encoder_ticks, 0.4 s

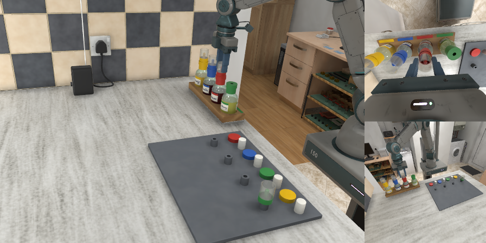R joints 39 23 -15 92 6 65 -57, 386 -399 174, 0 -1 -100, -1 100 -1, 35. Torso joints 545. Camera 961 712 603, -32 -82 -47, -94 33 6
2492,2313,1872,3100,2122,2785,1405,35,545

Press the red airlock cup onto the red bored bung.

2492,2313,1872,3101,2122,2783,1404,53,545
